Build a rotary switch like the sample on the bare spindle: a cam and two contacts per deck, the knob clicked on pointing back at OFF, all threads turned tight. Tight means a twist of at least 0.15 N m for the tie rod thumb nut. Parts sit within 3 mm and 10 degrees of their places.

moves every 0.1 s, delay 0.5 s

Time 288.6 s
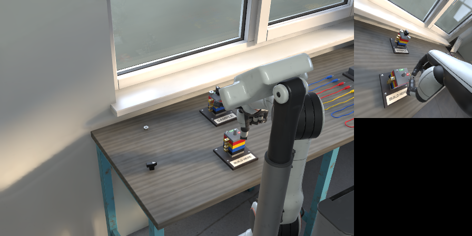C535 R559751581502600504524495597004t525548654i526582657m509564589r486560579l469560572e563641453

R501503500
R500499499
hold
hold
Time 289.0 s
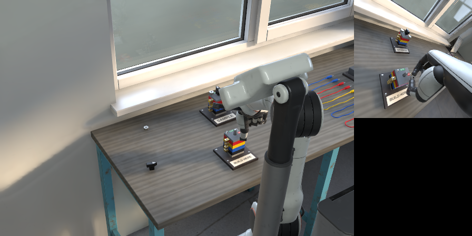C535 R559753581502600504524495597004t525548654i526582657m509564589r486560579l469560572e563641455

hold
hold
hold
Rt501510496m500500501r500500501l500500501
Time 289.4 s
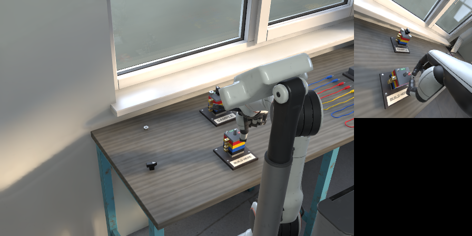C535 R559754581503600504523495597004t525548654i526582657m509564589r486560579l469560572e563641455

R501499499t500500499i500500499m500500502r500499502l500499502
Rt500495500i500505500m500499503r500499503
Rt497496500i503504500m500499504r500499503l501499502
Rt491499500i508501500m500500504r500500503l501500502
Rt487504500i512496500m500500503r500500503l501500502
Rt488506500i511494500m500500502l501500502
Rt494507500i505494500m500500502r500499502
Rt502508499i498492498l500499502
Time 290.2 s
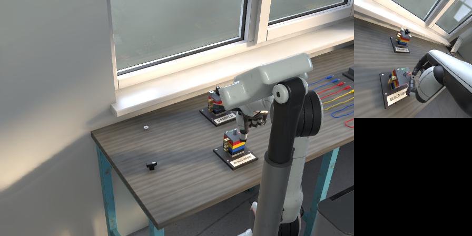C535 R559754581503600504524495597008t525545654i526585657m509563592r486559582l469559574e563641455

Rt508510498i494490496r500500501
R500500500t508510497i493489495m500500501r500500501
Rt508506498i495492496
Rt509506498i495492496m500500501r500500501
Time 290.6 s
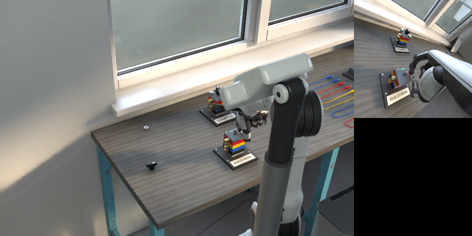C535 R559754581502600504524495597002t510549654i540581657m509563595r486559585l469559577e563641455

Rt510505497i495493495
Rt510506496i494493495m500500501
Rt511507496i494492495l501500501
Rt510508496i494492495
